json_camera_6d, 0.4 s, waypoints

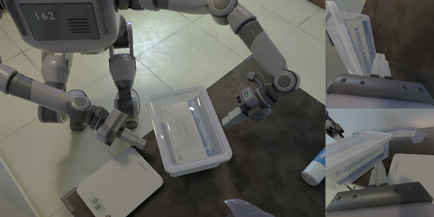R -62 102 875, 87 49 -3, -43 73 -53, 0. L 197 43 923, -68 56 48, 74 48 48, 0. Camera 829, 1 -56 -83
{"right": {"position": [-0.062, 0.102, 0.875], "rotation": [0.241, -0.471, -0.849, -0.431, 0.731, -0.528], "gripper": 0.000}, "left": {"position": [0.197, 0.043, 0.923], "rotation": [-0.034, -0.675, 0.737, 0.737, 0.481, 0.475], "gripper": 0.000}}

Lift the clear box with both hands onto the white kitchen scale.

{"right": {"position": [-0.057, 0.101, 0.877], "rotation": [0.242, -0.472, -0.848, -0.428, 0.732, -0.530], "gripper": 0.000}, "left": {"position": [0.192, 0.046, 0.921], "rotation": [-0.034, -0.675, 0.737, 0.737, 0.481, 0.475], "gripper": 0.005}}
